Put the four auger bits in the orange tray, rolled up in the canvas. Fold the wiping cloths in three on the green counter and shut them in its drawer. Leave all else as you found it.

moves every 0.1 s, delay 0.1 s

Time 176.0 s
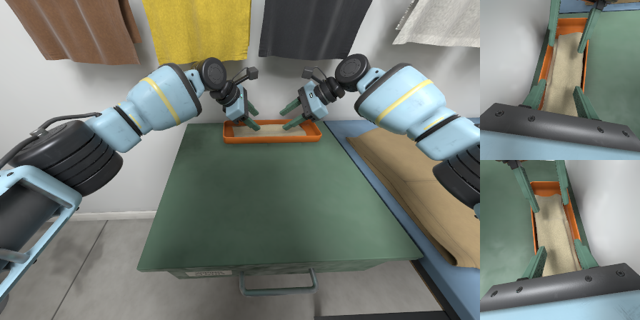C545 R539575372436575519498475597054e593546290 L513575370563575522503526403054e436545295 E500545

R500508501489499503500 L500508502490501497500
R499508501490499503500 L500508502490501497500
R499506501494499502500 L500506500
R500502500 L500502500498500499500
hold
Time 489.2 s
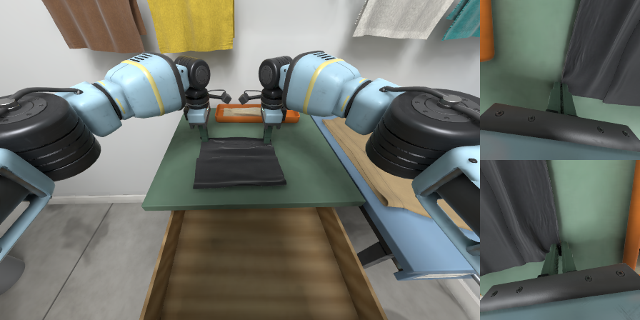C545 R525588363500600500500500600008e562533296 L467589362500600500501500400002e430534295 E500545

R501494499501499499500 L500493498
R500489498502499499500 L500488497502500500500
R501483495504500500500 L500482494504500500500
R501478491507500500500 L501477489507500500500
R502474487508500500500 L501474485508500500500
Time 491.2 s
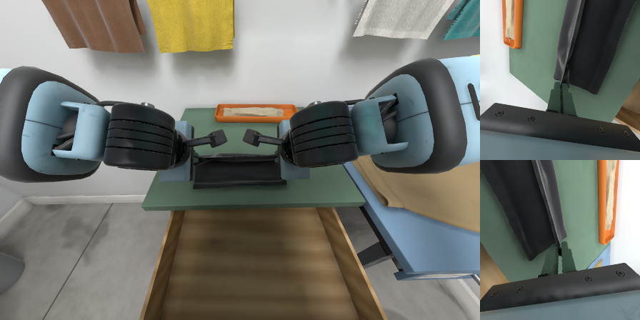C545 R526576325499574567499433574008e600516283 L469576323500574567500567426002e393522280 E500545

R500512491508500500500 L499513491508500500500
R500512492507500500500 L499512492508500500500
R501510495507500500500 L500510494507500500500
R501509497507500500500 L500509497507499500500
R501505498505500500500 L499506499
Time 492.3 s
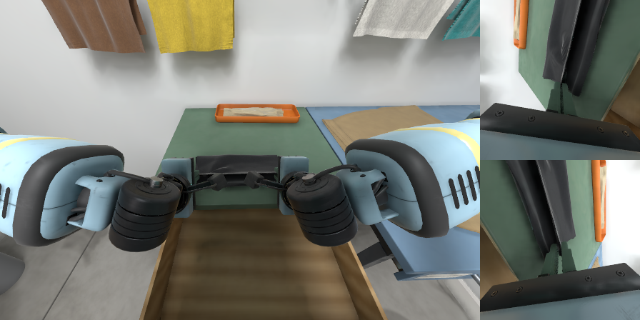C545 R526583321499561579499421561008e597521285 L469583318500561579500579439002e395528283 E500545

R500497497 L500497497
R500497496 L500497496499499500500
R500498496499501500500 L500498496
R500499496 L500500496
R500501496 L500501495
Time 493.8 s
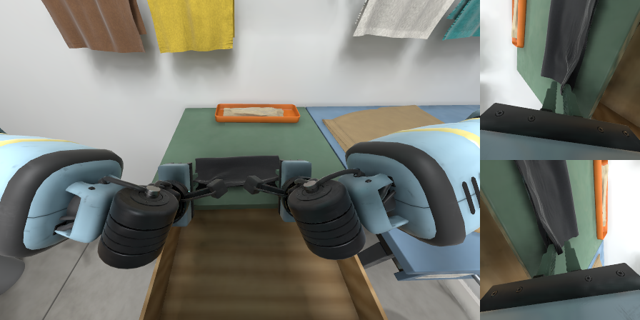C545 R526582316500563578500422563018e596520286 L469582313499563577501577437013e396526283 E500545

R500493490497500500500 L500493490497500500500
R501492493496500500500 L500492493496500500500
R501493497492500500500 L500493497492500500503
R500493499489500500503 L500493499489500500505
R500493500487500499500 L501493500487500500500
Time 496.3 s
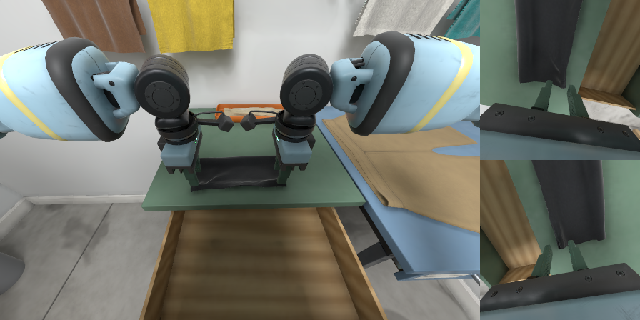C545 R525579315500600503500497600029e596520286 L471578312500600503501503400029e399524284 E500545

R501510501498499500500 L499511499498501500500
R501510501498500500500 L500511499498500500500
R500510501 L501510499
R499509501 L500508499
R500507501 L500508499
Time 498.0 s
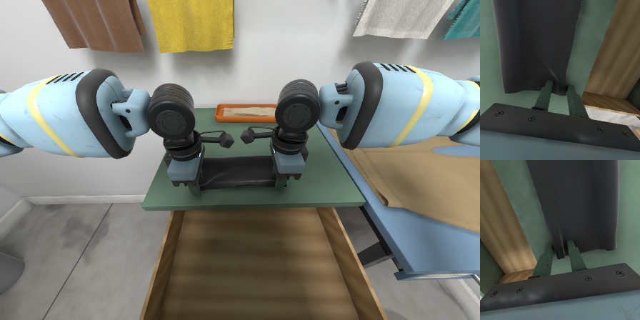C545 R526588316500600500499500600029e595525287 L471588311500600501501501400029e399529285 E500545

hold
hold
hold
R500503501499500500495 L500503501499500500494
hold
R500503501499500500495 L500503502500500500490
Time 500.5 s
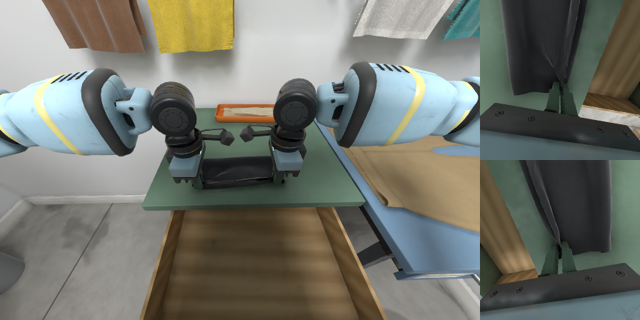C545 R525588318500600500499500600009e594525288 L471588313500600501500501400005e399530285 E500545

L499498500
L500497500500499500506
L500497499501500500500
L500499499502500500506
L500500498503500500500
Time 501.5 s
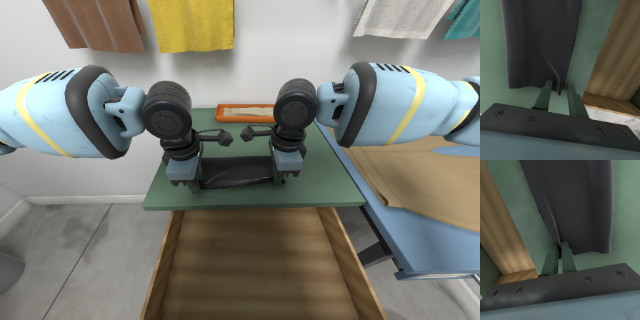C545 R526588318500600500499500600009e594525288 L471587312500600507501507400030e397528284 E500545

L500504501
L500505501
hold
hold
hold
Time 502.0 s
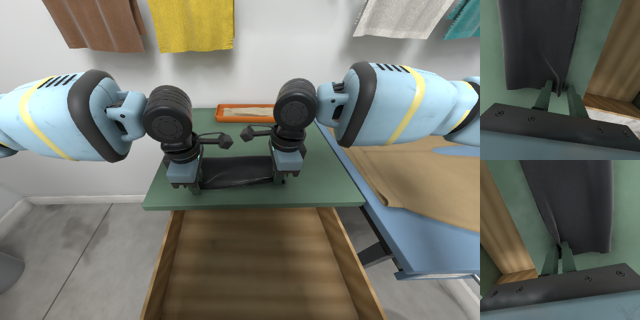C545 R526588318500600500499500600009e594525288 L471588312500600507501507400030e397529284 E500545

L500501501
L500503501
L501504501
L501505501
L500505501
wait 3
L500505501500500500495
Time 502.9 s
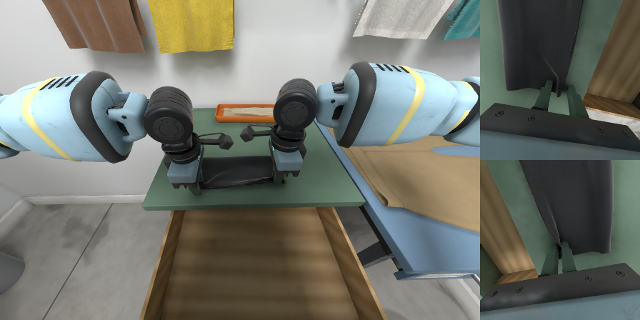C545 R526588319500600501499499600009e594525288 L471589312500600507501507400030e398530285 E500545

hold
L500504502499500500495
L500504502
L500504502499500500493
hold
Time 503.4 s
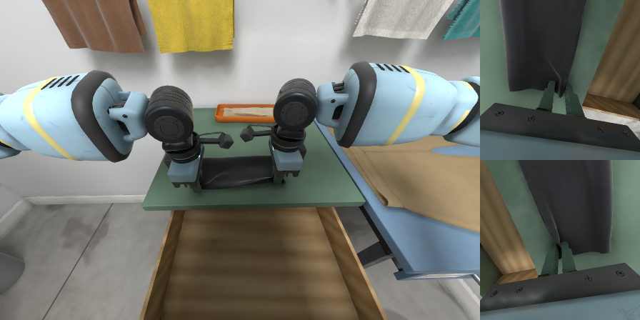C545 R526588318500600501499499600009e594525288 L471588313500600507501507400015e398530285 E500545

L500505501499500501495
L499505502
L499504501500500500497
L499504502
hold
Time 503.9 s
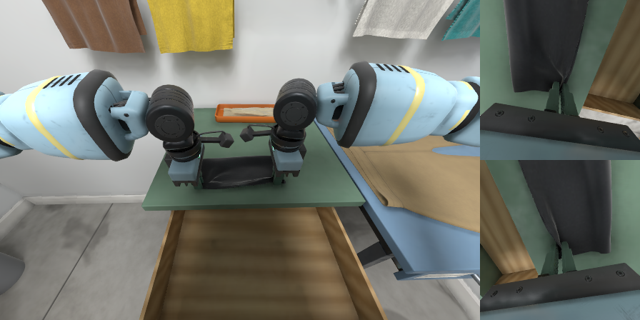C545 R526588318500600501499499600009e594525288 L471588313500600507502507400006e398530285 E500545

L500505502
L500505502
hold
L499504501
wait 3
R500500501499501500500 L500502502499501500500
R500497501 L501499502498501501500
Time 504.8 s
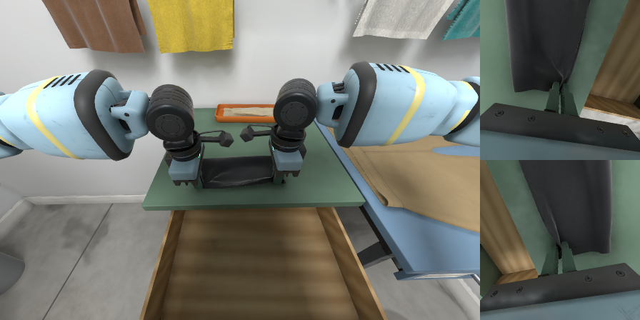C545 R526588318500600500499500600008e594525288 L471588314500600507501507400005e398530285 E500545

R500495501 L501496502
R499493501 L501493502498500500495
R499491501 L501491502
R499491502 L501490503498500500500
R500491503 L501490503497500500500
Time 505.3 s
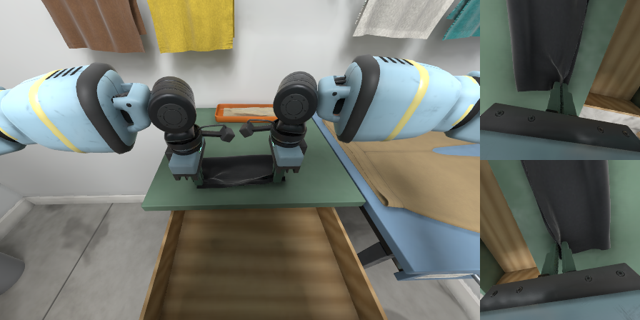C545 R525585319500600500499500600008e594524288 L471586315500600504501504400002e399529285 E500545

R500491503 L501490503
R499490503 L500490504498500500500
R499490503 L500490504498500500500
R500493502 L500494503498500500500
R500498501
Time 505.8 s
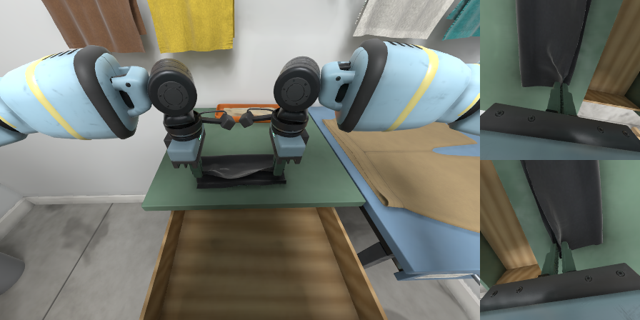C545 R525579320500600500499500600008e593522288 L472580317500600500501500400002e401527286 E500545

hold
hold
hold
R500499501506500500500 L500499500506500500500
R500497502512500500500 L500497501512500500500
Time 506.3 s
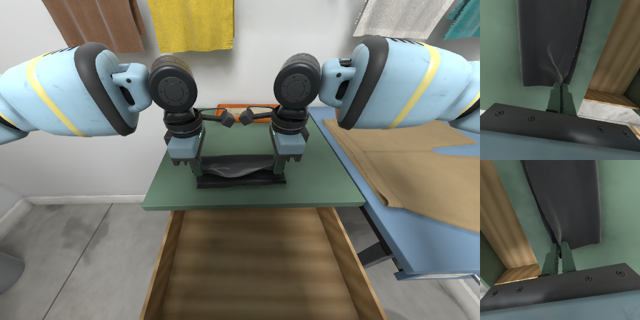C545 R525579321500600503499497600008e593522287 L472580317500600502501502400002e401526285 E500545

R500496502515500500500e508491494 L500496501515500500500
R500498502515500501500e507489494 L500497501515500500500e493492493
R500499501515500501500 L500499501515500500500
R500499500515500500500 L500499500515500500500
R500499501514500500500 L500500500515500499500
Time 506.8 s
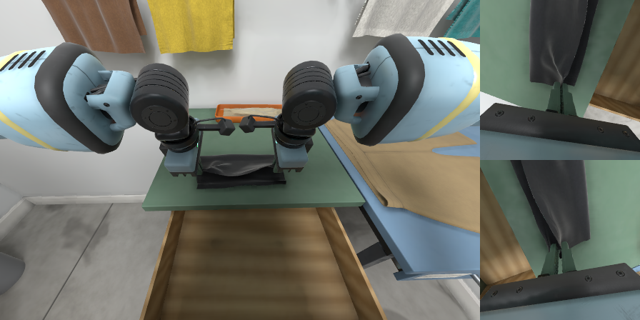C545 R525578322500595530499470595008e597518284 L472579317499595530500530405002e397524283 E500545

R500500501515500500500 L500500500515500499500
R501502500517500501500 L500502499517500500500
R501503499518500501500 L500503498519499501500
R501505498519501500500 L500505498519499500500e501501501
R500507497520501500500 L499507497519500500500
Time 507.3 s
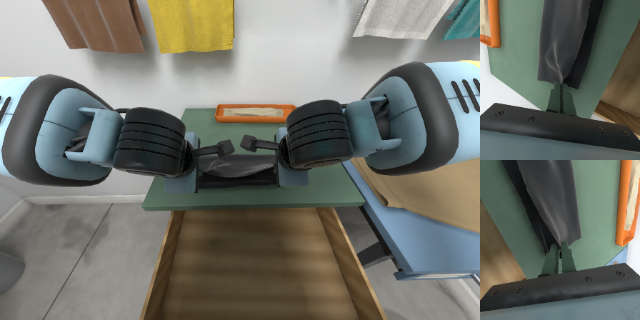C545 R525579321500581558500442581008e599518284 L471580317499581559501559419002e396524282 E500545

R500506498520500500500 L499507497519500500500
R500505498518499501500 L500506497519500500510
R500503498513500501500e494504504 L500504498514500500505
R500502499507500500504 L500502499507500500497
R499501500505500500500 L500501500504500500500
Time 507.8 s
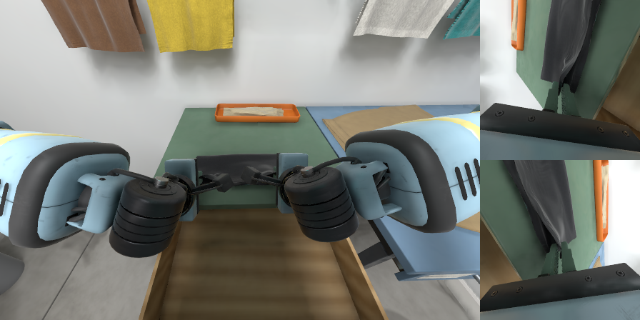C545 R525581320500563578500422563012e596520285 L471581315499562578501578438007e398527284 E500545

R499501500504500500506 L500501500504500500506
R500501499504500500500 L500501499504500500500e504499501
R500500498503500500500e498502501 L500500499503500500500
R500499496 L500499497e502498501
R501500494499500500500 L500500493498500501500
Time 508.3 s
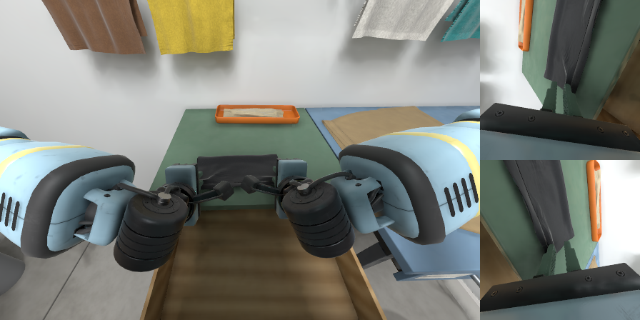C545 R525582319500558581500419558018e595520287 L471582315499558581501581442013e399528285 E500545

R501493492498500500500 L500492492
R501494490 L500494489498500500500
R500493491497500500500 L500494491497500500500
R500493494496500500500 L500493494497500500500
R500493498493500499500 L500493498493500500500
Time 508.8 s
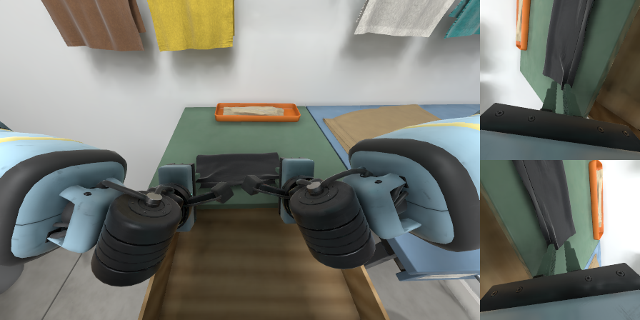C545 R525577315499561579500421561018e596519285 L471578310499561579500579439013e400525285 E500545

R500494501490500499497 L500493501489500500500
R499494505488500500500e506490494 L501493505488500500500
R499493507487500500500 L501493507488500500500
R498493508487500500500 L502493508487500500500
R498495509487500500500 L502494509487500500500
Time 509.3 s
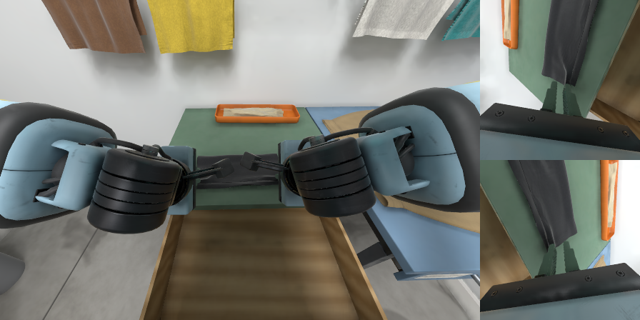C545 R525575317500576565500435576015e598516283 L472576312499575566500566425013e397522282 E500545

R498494511487500499500 L502493511487500500500
R498494511487500499497 L502494512487500500500
R497496511488500500500 L502496512488500500500
R497498511488500500500 L503498512488500500500
R497500512489500500500 L503499513489500500500
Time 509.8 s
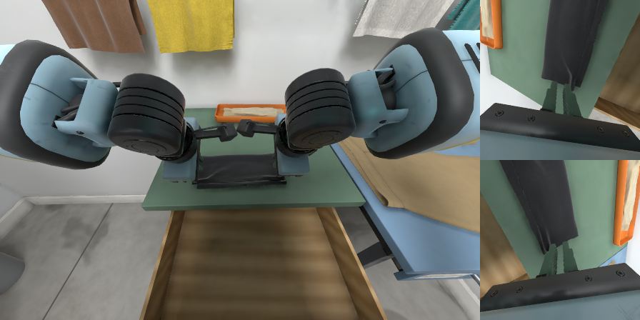C545 R524572323500590544500456590012e597515284 L473573319499590544501544410013e397521283 E500545

R497500514490500500500 L503500514491500500500
R497502516491500500500 L503502516491500500500
R496502517491500500500e488502506 L504502518491500500500
R496503519491500500500 L504503520492500500500
R496503520491500500500 L504503521492500499500
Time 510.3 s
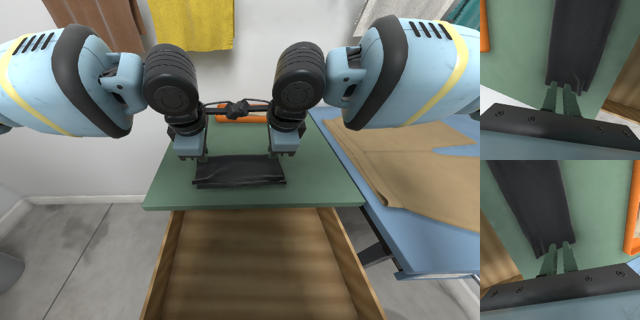C545 R522573331500596529500471596012e593517286 L475574327499596529501529404013e402522285 E500545

R496505520491500500500 L505504521491500499500
R496504519492500500500 L505504521491500500500e519502507
R496504518492500500500 L504505519492500501500
R496505517491500500500 L504504518492500500500
R496506514491500500500 L504505515491500500500
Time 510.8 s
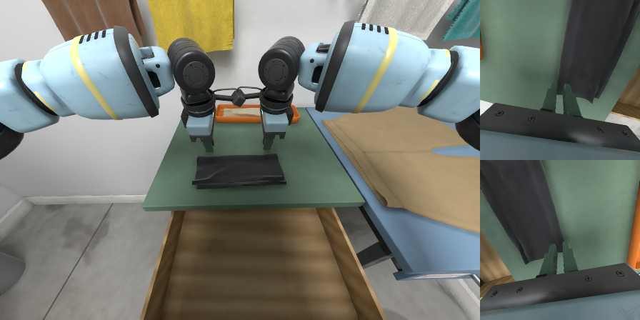C545 R520576342500599511500489599012e581522291 L477576339500599511501511401013e413526290 E500545

R497505512492500500500 L503504512492500500500
R499503506495500500500 L502503506495500500500
hold
hold
hold
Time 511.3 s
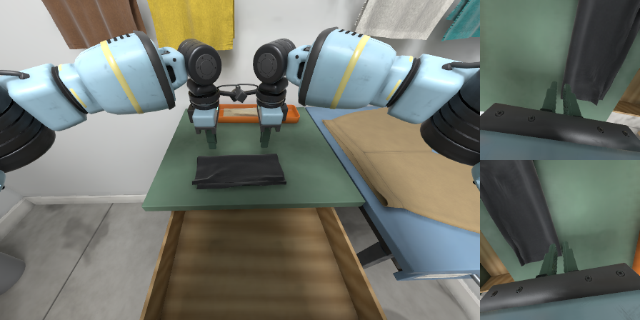C545 R519577345500600503500497600012e576524293 L478578342500600503501503400013e418527292 E500545

R499503504 L500502504
R498505507499500500500 L501505507
R498508507 L502508508499500500500
R498508507499500500500 L502509507
R499509506499500500500 L502509506499500500500
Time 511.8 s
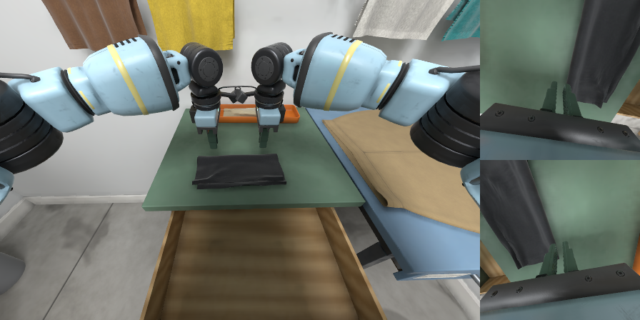C545 R519580348500600502500498600012e573526294 L479580345500600502501502400013e421529293 E500545

R498509505499500500500 L501509505499500500500
R498510504499500500500 L501510504499500500500
R499509502499500500500 L501510502499500500500
R500506501 L501506501
hold
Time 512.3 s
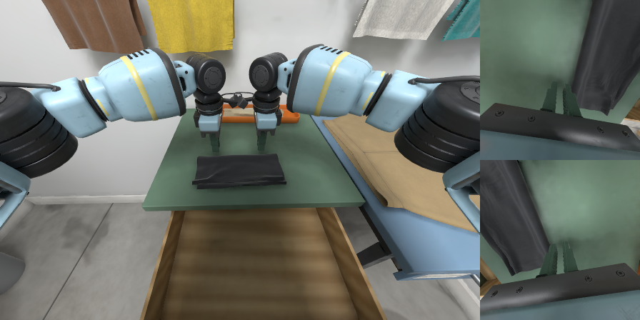C545 R518585350500600500500500600012e570529295 L479585346500600500501500400013e423532293 E500545

L500500500
hold
R500501500
R500505500 L500505500
R500509499 L500509500
R500509499500499500500 L500509500499500500500
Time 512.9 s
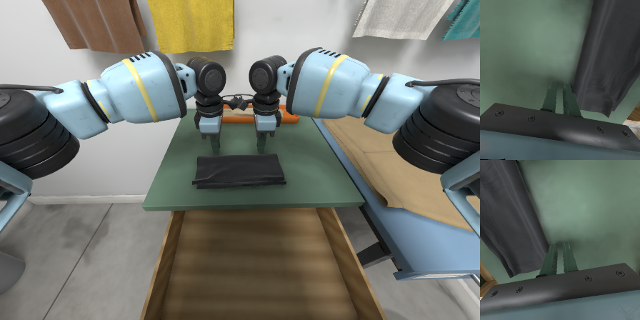C545 R518587350500600500500500600012e570531295 L479587346500600500501500400013e423533294 E500545

R500506500e500498500 L500506499
R500503497e502497500 L500504496e498499500
R499500493 L499501494
R500499490 L500499491
R501500489 L500500488
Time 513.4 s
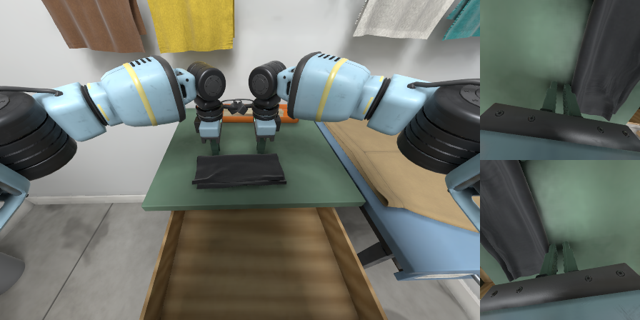C545 R518588347500600500499500600012e572530294 L479588344500600500501500400013e421533293 E500545

R501500488 L500500488
R500500488 L500500489
R501500487 L500500488
R501500486 L499500486
R500500485 L500500486
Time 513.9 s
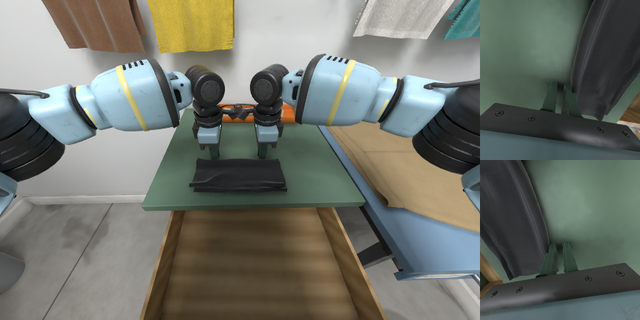C545 R518588341500600500499500600012e577529294 L479588338500600500501500400013e418533292 E500545

R500499484 L500500485
R501499484e509493497 L500500485
R501500484e508494497 L500500485e491497497
R500500484 L500499486e493494497
R500500486500500500500 L500500487
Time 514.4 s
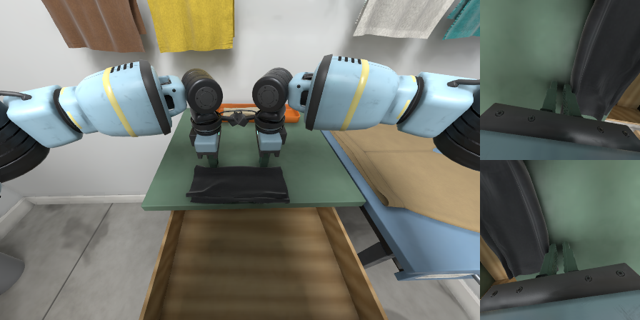C545 R518588332500600500499500600012e582527292 L479588330500600500501500400013e413532291 E500545

R501500487 L500501488
R501501488 L500501489
R500500489 L500499491
R500500491 L500499492
R500499494 L500500494
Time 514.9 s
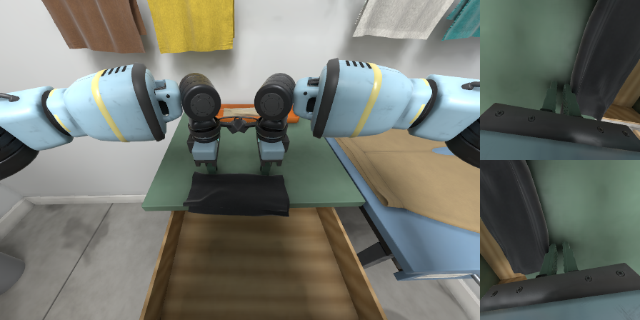C545 R518588325500600500499500600012e586526291 L479588324500600500501500400013e410531290 E500545

R500499497501500500500 L500500497
R501495499502500500500 L500495500502500500500
R502490501503500500500 L499489501504500500500
R502483504505500500500 L498483503505500500500
R503481505505500500500 L497481505504500500500
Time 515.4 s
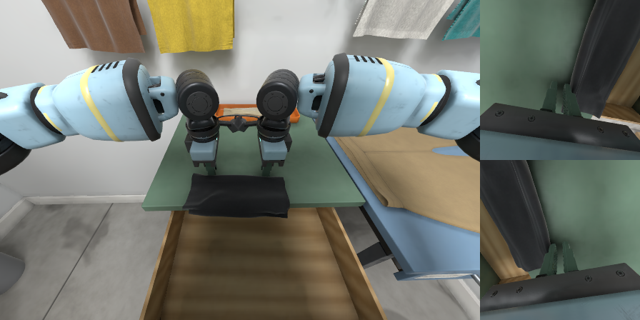C545 R519584325500600505499495600012e587524290 L479584324500600505501505400013e409529289 E500545

R502487504 L498487504
L499495501501500500500
hold
hold
L499505502498500500500
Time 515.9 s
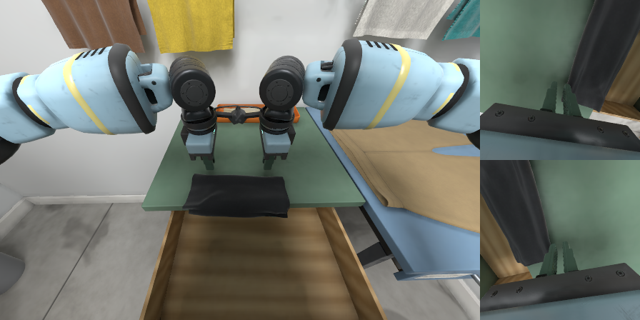C545 R519581326500600507499493600012e588522290 L478581324500600507501507400013e408527289 E500545

L498510503496500500500
L498512503495500500500
L498510502496501500500
L499510500
L499509500499500500500
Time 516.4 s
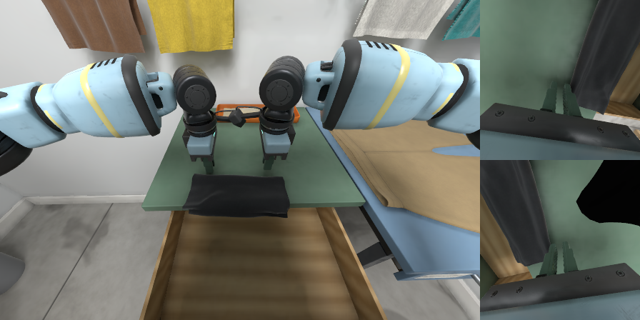C545 R519581326500600507499493600012e588522290 L477586325500600500500500400013e409530290 E500545

L499507500e500499500
L499505500e498498499
L499503498
R500499500500500499500 L500501496
L500500494
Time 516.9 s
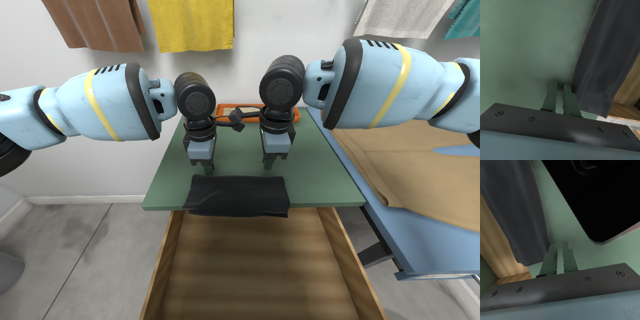C545 R519580326500600507499493600012e588522290 L477588325500600500501500400013e409531289 E500545

L500500493
L500500493
L500500493
L500500494
L500499496501500500500
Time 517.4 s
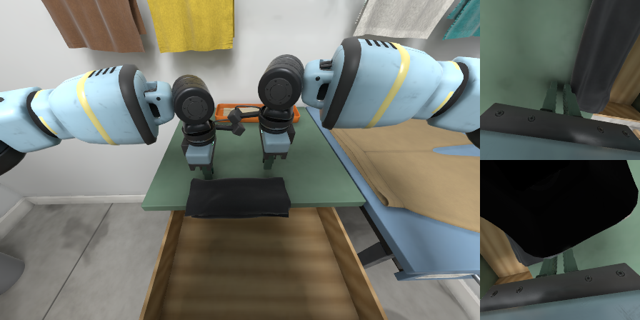C545 R519580326500600507499493600012e587522290 L477588321500600500501500400013e407531289 E500545

R501499500503500500500 L500496499504500500500
R502498499505500500500 L499492500507500500500
R503495499506500500500 L498487501509500500500
R504494499507500500500e508492495 L497483503509500500500
R505493499507500501500e510492494 L497479504509500500500
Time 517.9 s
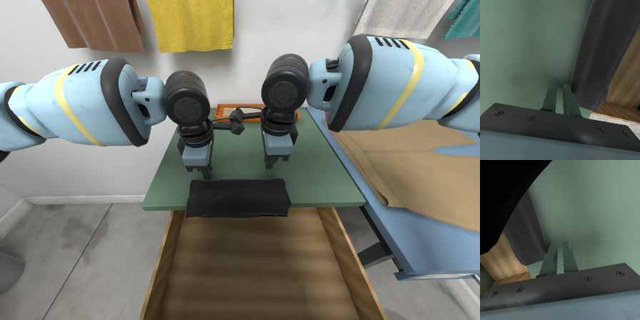C545 R520579326501599515499485599012e590520288 L476583321500599512501512401013e404527287 E500545

R505493499506500501500e507492495 L498478504509500500500
R503495500503500500500e504495497 L498485503
L499494501502500500500
hold
hold
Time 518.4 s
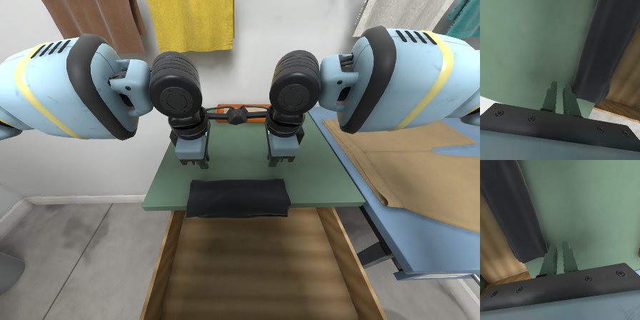C545 R522577326500598521499479598012e592518287 L475577322500598521500521402013e403524286 E500545

B499500500
B490500500
B477500500
B466500500
R500498496 L500498497 B466500500
